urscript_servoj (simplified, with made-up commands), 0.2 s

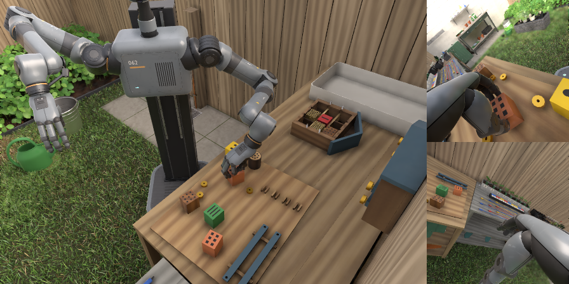R joints 51 126 -33 143 109 -46 28, 452 -260 324, 0 1 -100, 94 34 0, 96, tips 17 -13 122, 29 106 123, 6 107 125, -18 107 121. L joints -11 54 6 126 82 -78 -42, 423 297 68, -1 0 -100, -41 91 0, 48, tips 16 -14 123, 26 -78 124, 6 -78 124, -13 -40 63. Torso joints 630. Base. Camera 1196 232 946, -73 -1 -68, 3 100 -5
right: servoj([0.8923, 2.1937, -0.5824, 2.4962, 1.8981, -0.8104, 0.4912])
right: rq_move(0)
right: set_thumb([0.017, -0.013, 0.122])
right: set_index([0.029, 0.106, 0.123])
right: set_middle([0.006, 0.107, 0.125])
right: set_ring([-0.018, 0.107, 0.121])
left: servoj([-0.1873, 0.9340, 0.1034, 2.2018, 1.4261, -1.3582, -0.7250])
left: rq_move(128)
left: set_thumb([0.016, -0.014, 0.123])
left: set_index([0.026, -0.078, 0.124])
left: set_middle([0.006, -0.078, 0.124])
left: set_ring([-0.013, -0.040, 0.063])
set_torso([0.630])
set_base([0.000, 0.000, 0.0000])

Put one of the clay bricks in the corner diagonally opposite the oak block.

right: servoj([0.8927, 2.1945, -0.5827, 2.4968, 1.8985, -0.8098, 0.4912])
left: servoj([-0.1876, 0.9342, 0.1044, 2.2028, 1.4265, -1.3588, -0.7244])
left: rq_move(168)
left: set_thumb([0.021, -0.053, 0.112])
left: set_index([0.024, -0.058, 0.120])
left: set_middle([0.006, -0.058, 0.118])
left: set_ring([-0.013, -0.040, 0.060])
set_base([0.000, 0.000, -0.0004])
